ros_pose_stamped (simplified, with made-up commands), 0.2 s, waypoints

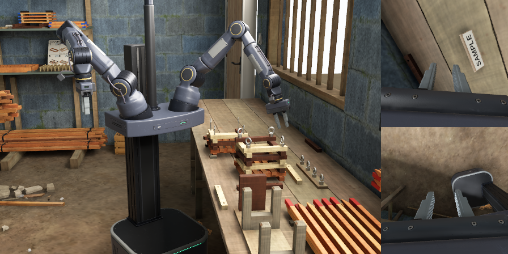R 241 -466 283, 0 0 -100, -99 16 0, 38. L 497 439 127, 27 14 -95, -84 -45 -30, 30. Base. Camera 1863 -1065 670, -79 55 -27, 57 82 -1
right_pose: {position: {x: 0.2408, y: -0.4661, z: 0.2827}, orientation: {x: -0.647, y: 0.762, z: 0.000, w: 0.002}}
right_gripper: {position: 0.0378}
left_pose: {position: {x: 0.4967, y: 0.4389, z: 0.1275}, orientation: {x: -0.846, y: 0.510, z: -0.081, w: 0.129}}
left_gripper: {position: 0.0298}
base: {forward: 0.0000, left: 0.0000, turn_left: 0.000}

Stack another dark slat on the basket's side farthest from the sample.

right_pose: {position: {x: 0.2401, y: -0.4663, z: 0.2828}, orientation: {x: -0.651, y: 0.759, z: 0.000, w: 0.002}}
left_pose: {position: {x: 0.5107, y: 0.4873, z: 0.1097}, orientation: {x: -0.888, y: 0.430, z: -0.072, w: 0.148}}
base: {forward: -0.0001, left: 0.0003, turn_left: -0.001}
